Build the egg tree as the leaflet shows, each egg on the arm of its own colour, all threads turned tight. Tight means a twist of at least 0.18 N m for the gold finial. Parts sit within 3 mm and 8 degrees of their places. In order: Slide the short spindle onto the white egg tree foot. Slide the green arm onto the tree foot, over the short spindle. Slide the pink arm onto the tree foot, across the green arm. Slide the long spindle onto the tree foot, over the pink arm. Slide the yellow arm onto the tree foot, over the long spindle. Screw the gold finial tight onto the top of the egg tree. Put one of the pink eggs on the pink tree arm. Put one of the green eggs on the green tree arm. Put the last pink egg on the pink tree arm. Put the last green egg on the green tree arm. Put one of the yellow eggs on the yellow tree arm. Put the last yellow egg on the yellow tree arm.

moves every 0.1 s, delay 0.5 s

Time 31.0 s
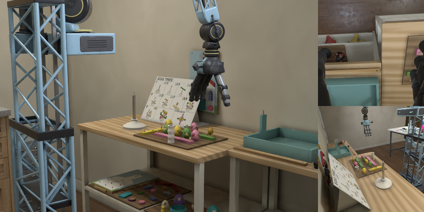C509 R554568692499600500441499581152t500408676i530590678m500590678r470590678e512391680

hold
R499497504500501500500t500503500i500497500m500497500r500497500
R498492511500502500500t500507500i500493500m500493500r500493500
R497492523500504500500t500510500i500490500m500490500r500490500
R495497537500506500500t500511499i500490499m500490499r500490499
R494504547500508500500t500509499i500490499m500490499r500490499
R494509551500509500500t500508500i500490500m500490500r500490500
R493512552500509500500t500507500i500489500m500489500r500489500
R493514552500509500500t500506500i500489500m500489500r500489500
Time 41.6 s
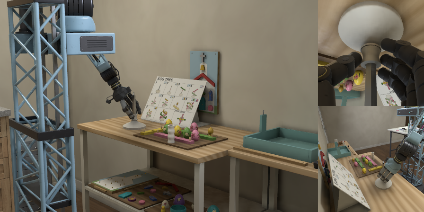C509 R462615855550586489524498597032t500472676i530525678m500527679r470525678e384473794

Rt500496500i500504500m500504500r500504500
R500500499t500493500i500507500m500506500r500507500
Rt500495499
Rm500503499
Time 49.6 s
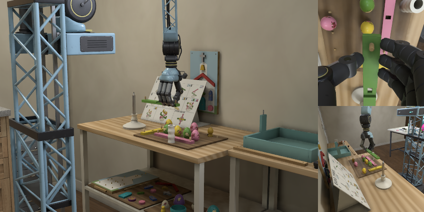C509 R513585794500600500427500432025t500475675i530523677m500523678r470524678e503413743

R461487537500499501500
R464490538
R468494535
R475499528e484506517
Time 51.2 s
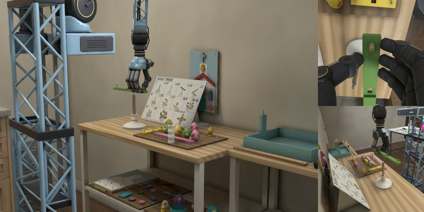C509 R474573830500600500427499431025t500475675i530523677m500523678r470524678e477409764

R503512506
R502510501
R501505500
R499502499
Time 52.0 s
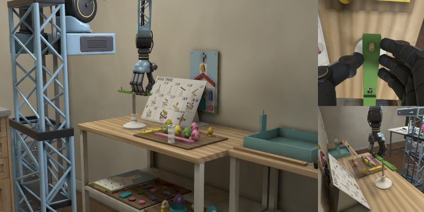C509 R478579840499600499426499433025t500475675i530523677m500523678r470524678e480419768

R500506500
R500505499
hold
R500501500
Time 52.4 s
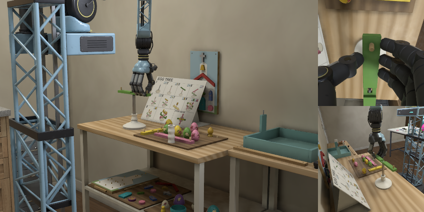C509 R478579840499600499426499433025t500475675i530523677m500523678r470524678e480419768

R500500500
hold
hold
R500503500
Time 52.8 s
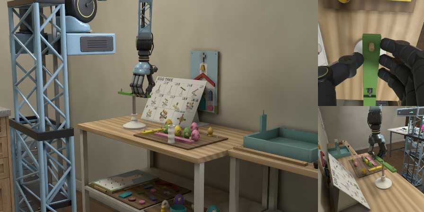C509 R478582840498600499426498433025t500475675i530523677m500523678r470524678e481421769

R500507500
R500515500
R500523500
R500532500
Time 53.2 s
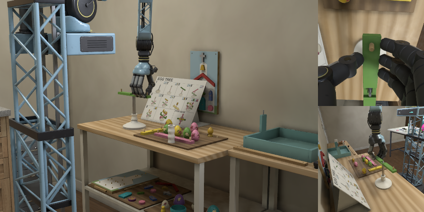C509 R478582840498600499426498433025t500475675i530523677m500523678r470524678e481421769

R500536500
R500536500
R500532500
R500524500
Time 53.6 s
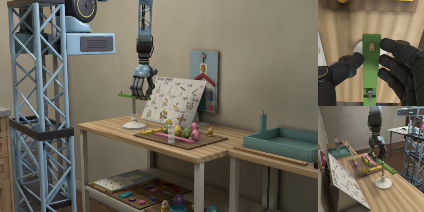C509 R478586840498600499426498433025t500475675i530523677m500523678r470524678e481423770

R500517500
R500512500
R500508500
R500504500
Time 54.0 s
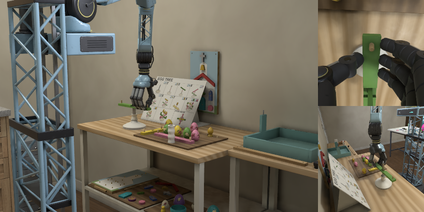C509 R478601840498600499426498433025t500475675i530523677m500523678r470524678e482434774

hold
hold
Rt500510497i500494498m500493498r500495499
R500499500t500503499i500498500m500498500r500498500
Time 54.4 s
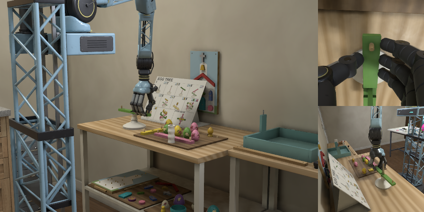C509 R478608840498600499426498433025t500475675i530523677m500523678r470524678e482441777

Rt500499500i500501500m500501500r500501500
hold
R500499500t500499500i500501500m500501500r500501500
Ri500501500m500501500r500501500
Rt500497500i500503500m500503500r500503500
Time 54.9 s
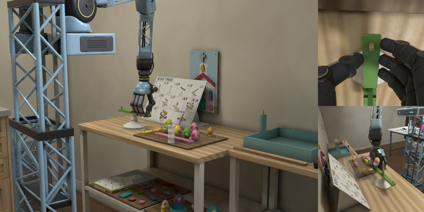C509 R478609840498600499426498433025t500475675i530523677m500523678r470524678e482442777

Rt500496500i500504500m500504500r500504500
Rt500496500
Rt500497500i500503500r500501500
R500498499t500498500m500501500
R500490499m500501500r500501500
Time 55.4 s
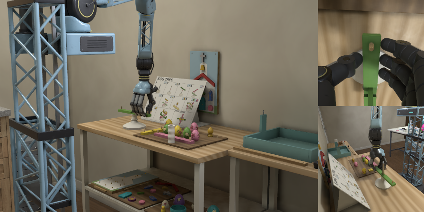C509 R478608840498600499426498433029t500473676i530524678m500525678r470526678e482442777

R501482498m500499500r500499500
R506477487m500499500e500476492
R513479474r500499500e505472486
R519486461e512475482
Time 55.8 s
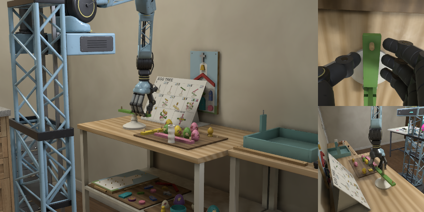C509 R478608840498600499426498433036t500469676i530528678m500529678r470530678e482442777

R524494453500500499500m500501500e516480480
R525500450e517484480
R524503450e517488481
R525507450e517492483
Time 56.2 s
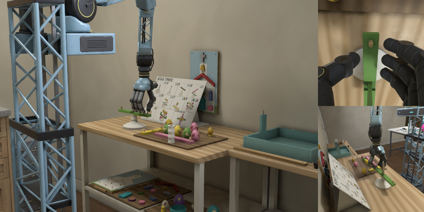C509 R480601837499600499426499433037t500468676i530529678m500529678r470529678e482432773

R525509451
R524513452
R523516454500499500500
R521521458
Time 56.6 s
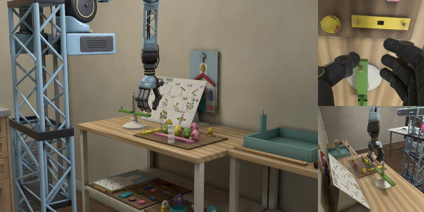C509 R488598820500600500426500433037t500468676i530529678m500529678r470529678e487426767

R517525465
R511525477
R505521488499500499500
R502512497
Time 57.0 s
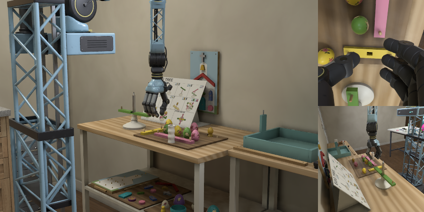C509 R499603798499600500426500433038t500468676i530529678m500529678r470529678e496425759

hold
hold
hold
hold
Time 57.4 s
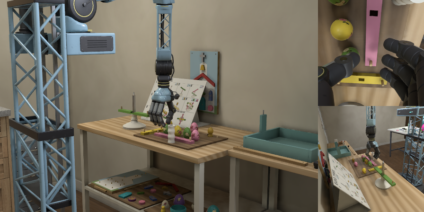C509 R505612786499600500427500432038t500468676i530529678m500529678r470529678e500430758

R500510499
R502521497
R501527497
R500524499t500501500i500499500m500498500r500498500
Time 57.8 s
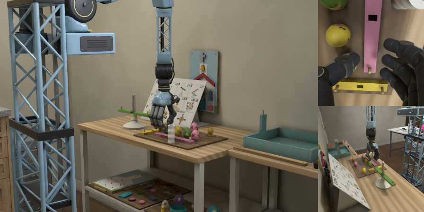C509 R506615785500600500427500432038t500468676i530529678m500529678r470529678e500432760

R500515500t500505500i500495500m500495500r500495500
R500507500
Rm500495500r500495500
Rt500505500i500495500m500495500r500495500
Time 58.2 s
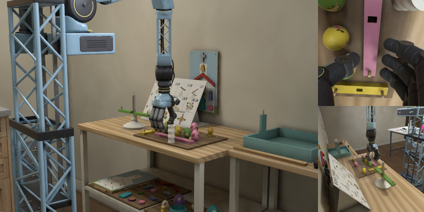C509 R506619784500600499427500432038t500468676i530529678m500529678r470529678e500436761

Rt500499500r500495500
hold
Rt500505498i500499499m500498499r500497499
R501502501t500513496i500496498m500495498r500494498
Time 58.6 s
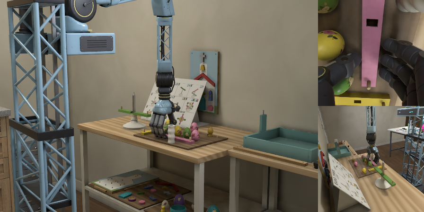C509 R506626784500600500427500432032t500471676i530526678m500526678r470527678e500442763

R501501501t500520493i500493497m500492497r500491497
R501500500i500492497m500491497r500491497
R501497500t500516494i500491497m500490497
R500489500t500515495
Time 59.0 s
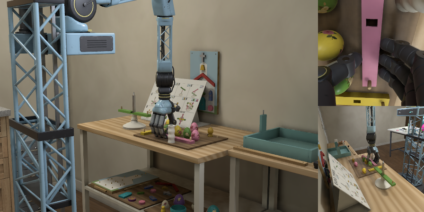C509 R506626784499600500427499432028t500472676i530523678m500523678r470526678e501442762

R500478501500501500500r500492498
R500465506500504500500
R500456513500507500500
R499454524500512500500e493464489
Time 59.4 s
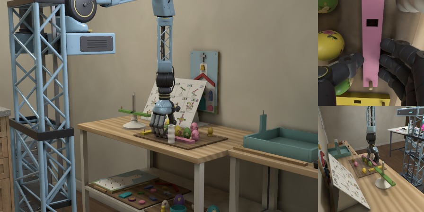C509 R506626784500600500427499432025t500476675i530523678m500524678r470525678e501442763

R499457531500517500500
R498463537500519500500
R497469537500520501500t500514495i500492498
R495473537500520501500
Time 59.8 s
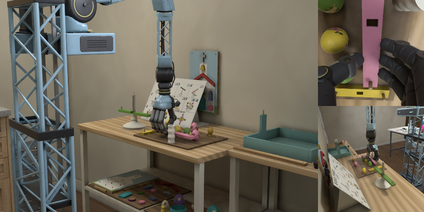C509 R506615786500600500424500435025t500475675i530523677m500523678r470524678e500431759

R493475536500520500500
R491477536500520500500r500493498
R491479535501520500500
R490480534501520500500
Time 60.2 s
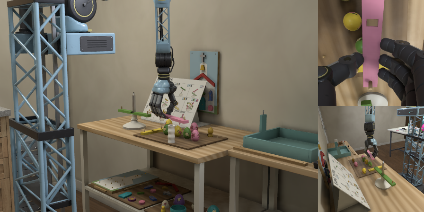C509 R506600797500600500413500451025t500475675i530523677m500523678r470524678e496422757

R489482533500520500500
R486483533500520500500
R484484533500520500500e475497515
R484484532500520500500e474498516
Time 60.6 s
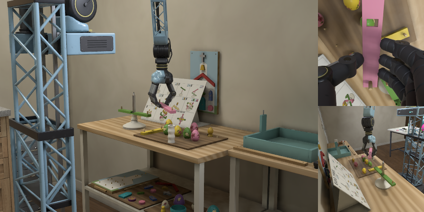C509 R503589812500600500402500479025t500475675i530523678m500523678r470524678e490417760

R483485531500520500500e474499515
R481486531501520500500e474500515
R480488530501519500500e474501514
R478488530500519501500e474502515
